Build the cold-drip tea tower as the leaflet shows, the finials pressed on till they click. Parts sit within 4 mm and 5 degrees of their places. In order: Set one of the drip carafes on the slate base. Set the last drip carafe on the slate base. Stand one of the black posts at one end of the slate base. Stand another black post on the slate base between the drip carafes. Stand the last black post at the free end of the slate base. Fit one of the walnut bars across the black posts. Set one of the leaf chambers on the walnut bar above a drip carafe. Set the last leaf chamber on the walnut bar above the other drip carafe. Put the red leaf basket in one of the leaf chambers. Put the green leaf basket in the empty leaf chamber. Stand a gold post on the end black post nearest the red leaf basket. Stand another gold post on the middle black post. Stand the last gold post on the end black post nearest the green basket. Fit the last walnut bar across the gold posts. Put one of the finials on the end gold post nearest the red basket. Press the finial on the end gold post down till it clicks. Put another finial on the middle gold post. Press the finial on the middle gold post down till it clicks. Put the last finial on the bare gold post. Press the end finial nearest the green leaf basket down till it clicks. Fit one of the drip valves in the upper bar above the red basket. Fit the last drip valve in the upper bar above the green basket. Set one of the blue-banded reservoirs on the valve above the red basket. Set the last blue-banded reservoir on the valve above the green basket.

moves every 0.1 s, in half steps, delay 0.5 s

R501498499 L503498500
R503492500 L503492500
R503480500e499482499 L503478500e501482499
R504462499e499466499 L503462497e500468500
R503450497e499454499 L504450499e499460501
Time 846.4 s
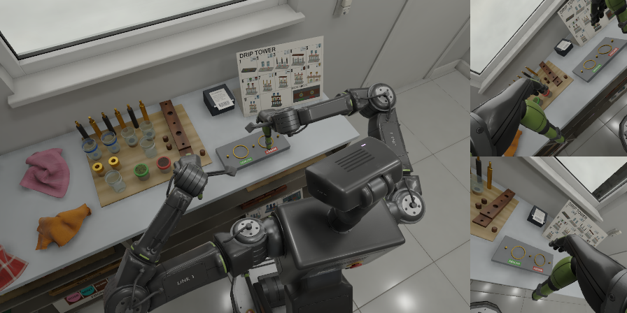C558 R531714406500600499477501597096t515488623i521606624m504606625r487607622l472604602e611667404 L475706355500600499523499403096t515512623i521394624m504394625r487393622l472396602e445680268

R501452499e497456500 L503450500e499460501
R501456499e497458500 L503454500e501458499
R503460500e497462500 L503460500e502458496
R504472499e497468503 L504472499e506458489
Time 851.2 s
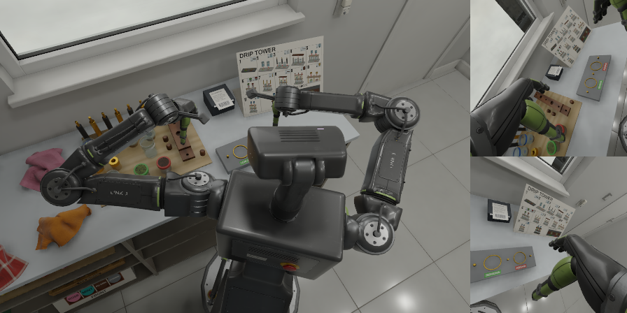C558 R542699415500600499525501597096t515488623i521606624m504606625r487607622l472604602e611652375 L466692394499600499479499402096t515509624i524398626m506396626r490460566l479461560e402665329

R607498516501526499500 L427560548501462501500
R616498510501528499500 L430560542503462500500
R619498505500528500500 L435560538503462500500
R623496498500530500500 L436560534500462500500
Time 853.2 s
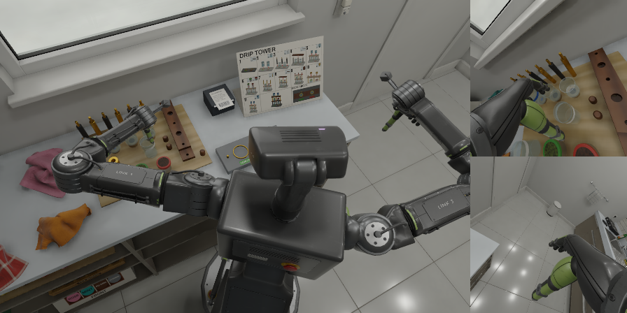C558 R646699407499600499592502539096t515488623i521606624m504606625r487607622l472604602e660663332 L415742423501600499572499431094t515508624i524399626m506398626r490460566l479461560e402668339

hold
R502498496
R503496494 L502494496
L502494496
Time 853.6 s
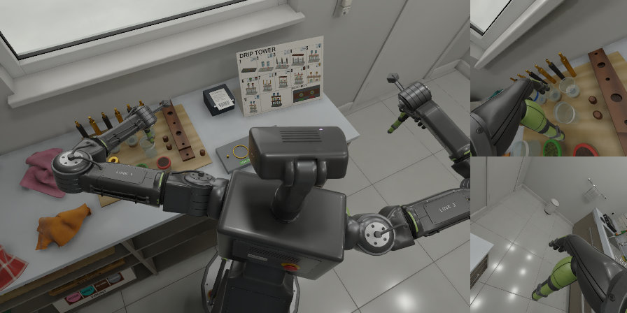C558 R649699405499600499593502537096t515488623i521606624m504606625r487607622l472604602e661664329 L415742423501600499572499431094t515508624i524399626m506398626r490460566l479461560e402668340

hold
hold
L500502497t500499500i500501500m500501500
L501522499501500501500t500495500i500504500m500504500
L500546500i500504500
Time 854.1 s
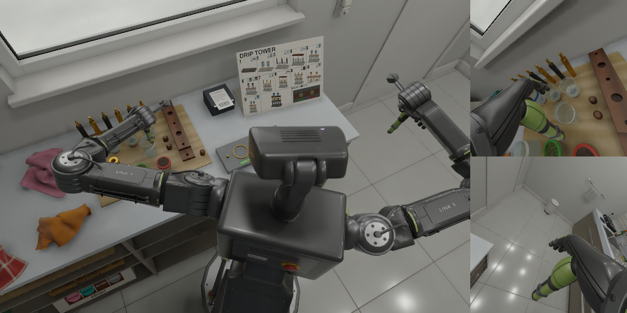C558 R649699405499600499593501537096t515488623i521606624m504606625r487607622l472604602e661664328 L415741423501600499572499431094t515508624i524399626m506398626r490460566l479461560e402667339

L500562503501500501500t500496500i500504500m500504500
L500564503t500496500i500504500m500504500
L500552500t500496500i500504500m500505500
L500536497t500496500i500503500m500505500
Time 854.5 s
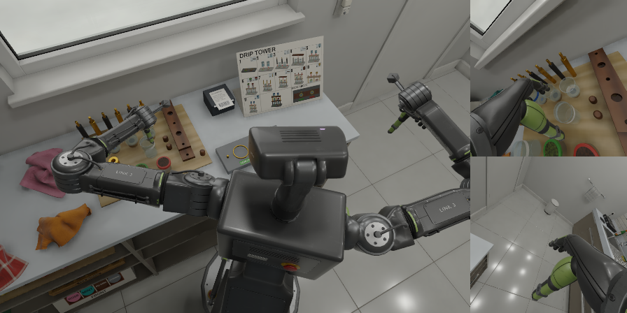C558 R649699405499600499593502537096t515488623i521606624m504606625r487607622l472604602e661664328 L415743423500600499572500431091t515506625i524401626m506400626r490460566l479461560e402668340

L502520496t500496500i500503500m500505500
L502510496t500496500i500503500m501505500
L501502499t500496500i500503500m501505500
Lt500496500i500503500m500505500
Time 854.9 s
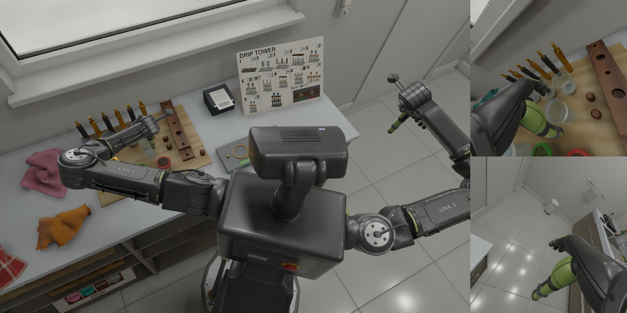C558 R649699405499600499593502537096t515488623i521606624m504606625r487607622l472604602e661664328 L415755424500600500572500431081t515501625i524406626m506404626r490460566l479461560e402671344

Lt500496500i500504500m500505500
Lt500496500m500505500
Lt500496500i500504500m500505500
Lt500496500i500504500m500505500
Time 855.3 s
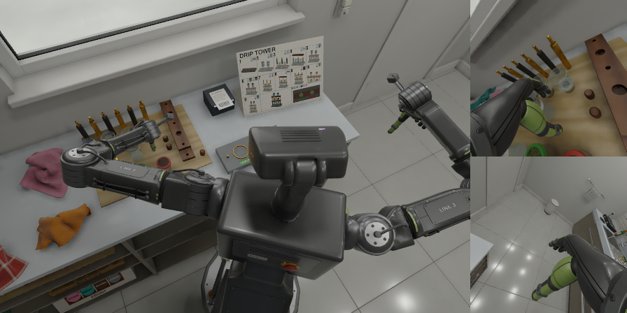C558 R649699405499600499593501537096t515488623i521606624m504606625r487607622l472604602e661664328 L415760423500600500572500431071t515496625i523409626m506411626r490460566l479461560e402673346

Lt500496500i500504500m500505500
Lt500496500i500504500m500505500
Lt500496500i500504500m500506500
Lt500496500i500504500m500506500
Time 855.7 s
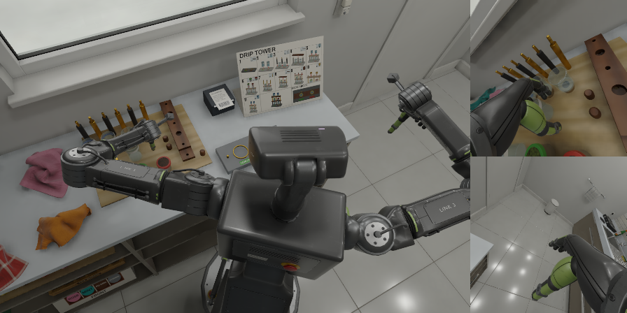C558 R649699405499600499593501537096t515488623i521606624m504606625r487607622l472604602e661664328 L415760424500600500572500431060t515491625i523414626m506417626r490460566l479461560e402674346

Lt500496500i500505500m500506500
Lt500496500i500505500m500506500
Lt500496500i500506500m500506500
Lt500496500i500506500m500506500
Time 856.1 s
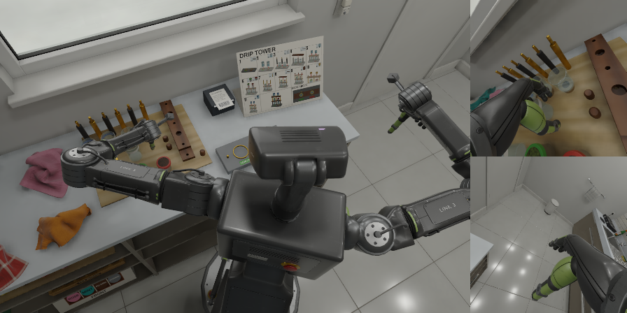C558 R649699405499600499593501537096t515488623i521606624m504606625r487607622l472604602e661664328 L415760424500600500572500431052t515487625i523418626m506423626r490460566l479461560e402674346

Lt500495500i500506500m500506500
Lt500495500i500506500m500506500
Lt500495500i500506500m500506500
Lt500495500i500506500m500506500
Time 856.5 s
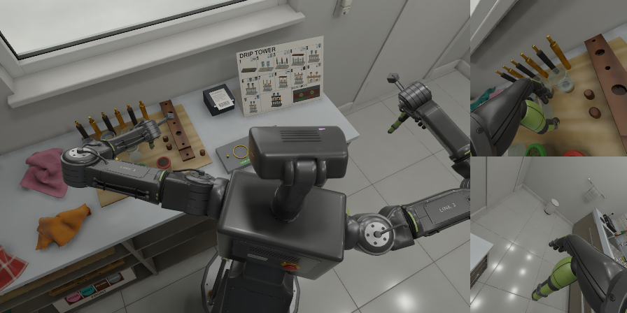C558 R649699405499600499593501537096t515488623i521606624m504606625r487607622l472604602e661664328 L415760424500600500572500431039t515482625i523425626m506431626r490460566l479461560e402674346

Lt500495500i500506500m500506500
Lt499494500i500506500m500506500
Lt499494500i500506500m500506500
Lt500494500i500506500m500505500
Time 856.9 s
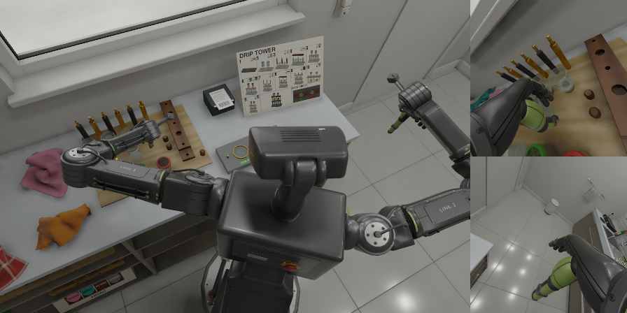C558 R649699405499600499593501537096t515488623i521606624m504606625r487607622l472604602e661664328 L415760424500600500572500431028t515477625i523432626m506438626r490460566l479461560e402674346

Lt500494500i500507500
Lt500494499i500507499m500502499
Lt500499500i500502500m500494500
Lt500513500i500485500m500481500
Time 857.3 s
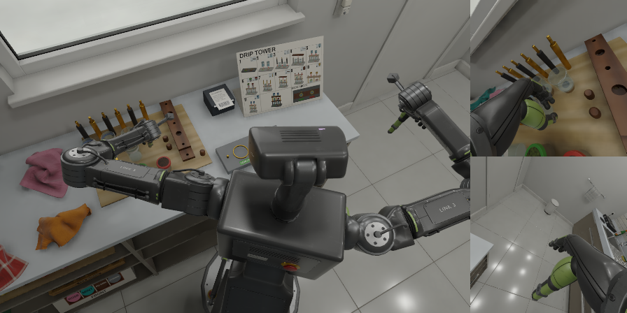C558 R649699405499600499593501537096t515488623i521606624m504606625r487607622l472604602e661664328 L415760424500600500572500431014t515471625i523439626m506445626r490460566l479461560e402674346

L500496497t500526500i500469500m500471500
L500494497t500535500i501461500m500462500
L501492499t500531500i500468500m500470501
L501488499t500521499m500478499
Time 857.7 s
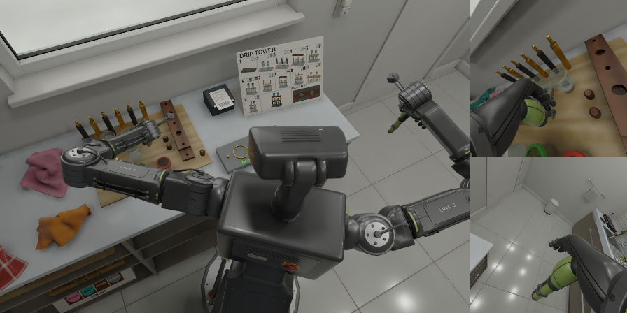C558 R649699405499600499593501537096t515488623i521606624m504606625r487607622l472604602e661664328 L415760424500600500572500431001t515464624i524447626m506449625r490460566l479461560e402674346

L500480497t500510499i499491499
L500460497
L500438497
L503430497
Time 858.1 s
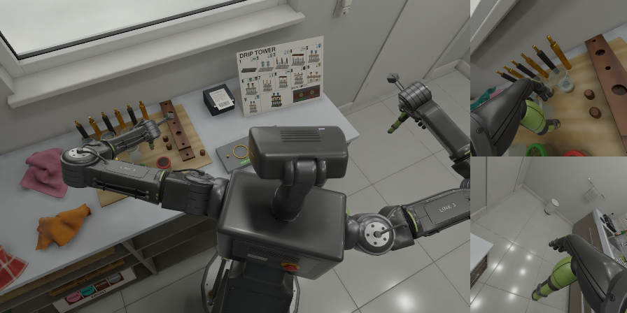C558 R649699405499600499593501537096t515488623i521606624m504606625r487607622l472604602e661664328 L415759424500600500572500431075t515498625i524408627m507409626r490460566l479461560e402673346

L503434497e499488482
L503456497e499496487
Le499500493
Re500494497
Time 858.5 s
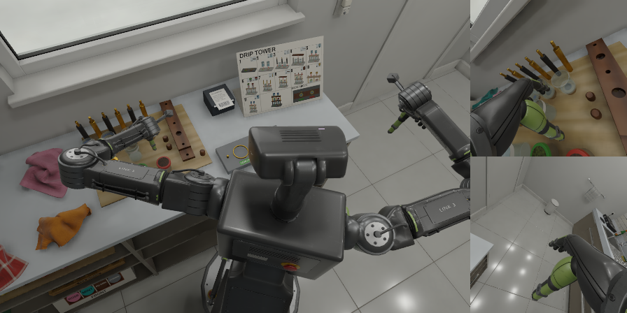C558 R649699405499600499593501537096t515488623i521606624m504606625r487607622l472604602e661664328 L415753424499600500572501431094t515508624i523399626m507399625r490460566l479461560e402672344

hold
hold
hold
hold
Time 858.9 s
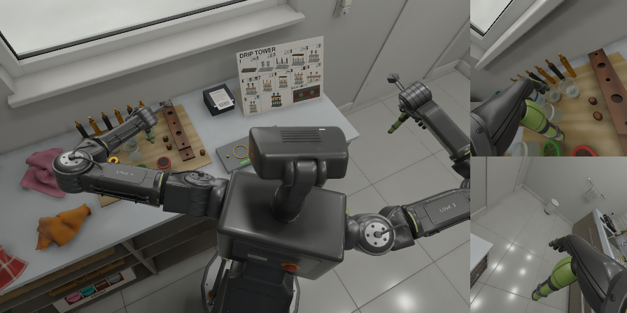C558 R650699405499600499593502537096t515488623i521606624m504606625r487607622l472604602e661664328 L415742424499600500572501431094t515508624i523399626m507399625r490460566l479461560e402669340

L496496496500496500500
L490496495500492500500
L480496494500484500500
L474498489500478500500
L465498486500472500500
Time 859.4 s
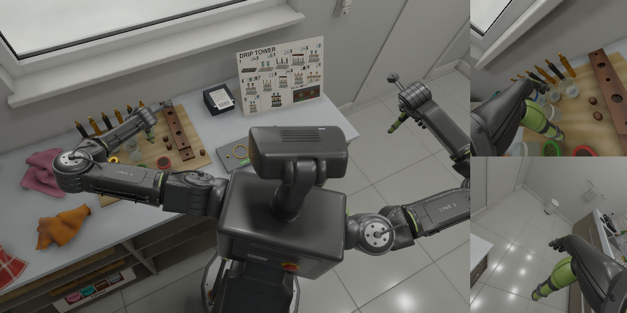C558 R649699405499600499593501537096t515488623i521606624m504606625r487607622l472604602e661663328 L415742424499600500572500431094t515508624i523399626m507399625r490460566l479461560e402669340

L458498484500468500500
L460496486500468500500
L462496486500470500500
L469498487500476500500
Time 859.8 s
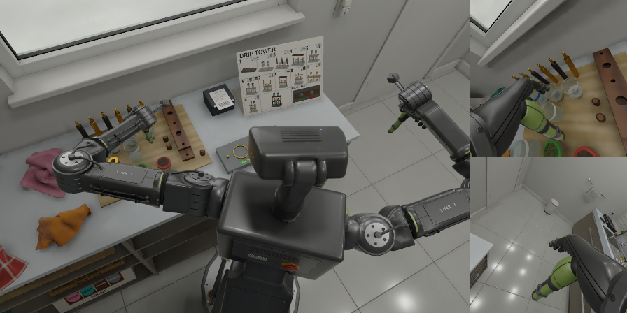C558 R649699405499600499593502537096t515488623i521606624m504606625r487607622l472604602e661663328 L413742423499600500576500436094t515508624i523399626m507399625r490460566l479461560e402669340

L475498490499480501500
L486496494
L496496496500496500500
hold
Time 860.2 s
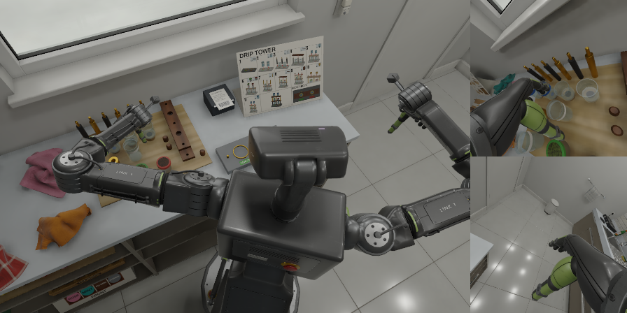C558 R649699405499600499593501537096t515488623i521606624m504606625r487607622l472604602e661663328 L405742420500600500589500454094t515508624i523399626m507399625r490460566l479461560e402668340

hold
L501522499501502501500t500495500i500504500m500506500
L500546500
L500560500
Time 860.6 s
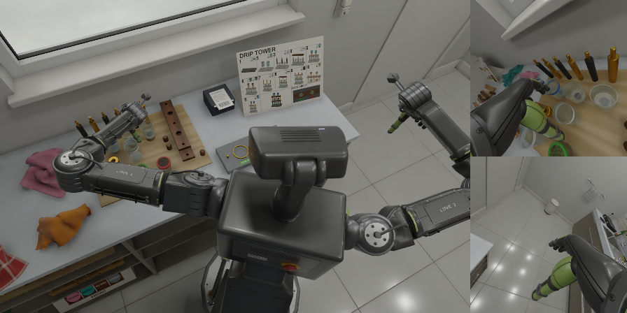C558 R649699405499600499593501537096t515488623i521606624m504606625r487607622l472604602e661663328 L399742419499600499595500467094t515508624i523399626m507399625r490460566l479461560e402669341

L500560500t500496499i500503499m500505500
L500550497t500496500i500503500m500505500
L500534497t500495500i500504500m500505500
L500518497t500494500i501505500m500505500
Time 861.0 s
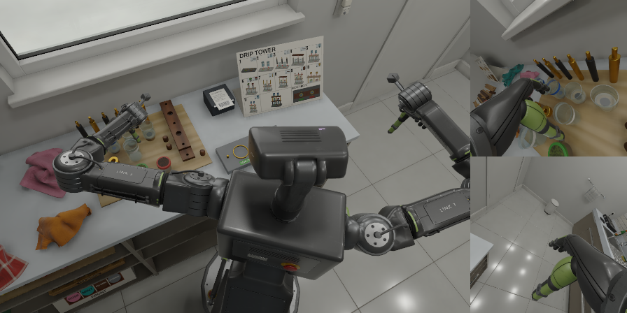C558 R649699405499600499593501537096t515488623i521606624m504606625r487607622l472604602e661663328 L399744419499600500595501468092t515507625i523400626m507400625r490460566l479461560e402669341

L501508499m500505500
L503502497t500495500i500504500m500505500
Lt500495500i500505500m500505500
L500498497t500495500i500505500m500505500
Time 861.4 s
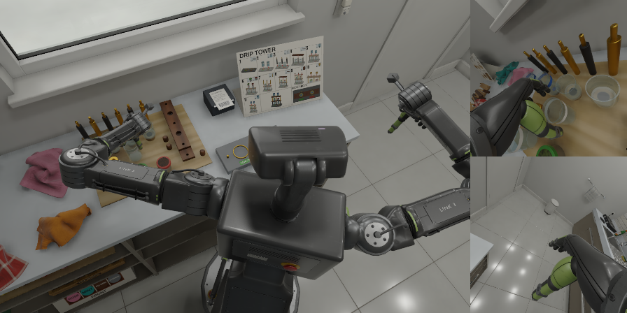C558 R649699405499600499593502537096t515488623i521606624m504606625r487607622l472604602e661663328 L399756419499600500594501467079t515500624i523405625m506407625r490460566l479461560e402673345

Lt500495500i500505500m500505500
Lt500495500i500505500m500505500
Lt500500501i500505500m500505500
Lt500501500i500505500m500505500
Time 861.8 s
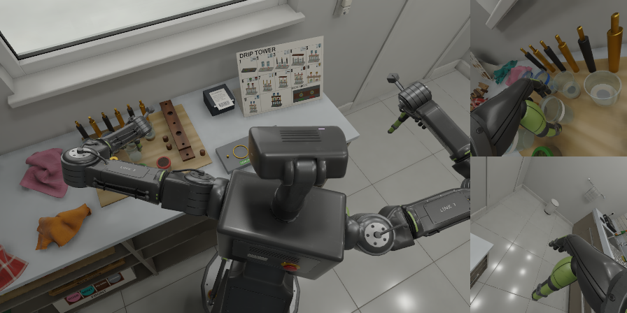C558 R649699405499600499593501537096t515488623i521606624m504606625r487607622l472604602e661663328 L399760419499600500594501467068t515494624i524410625m506413625r490460566l479461560e402674346

Li500505500m500499500
Lt500501500i500505500
Li500505500m500498500
Lt500491500i499503500m500505500r500500499l500500499
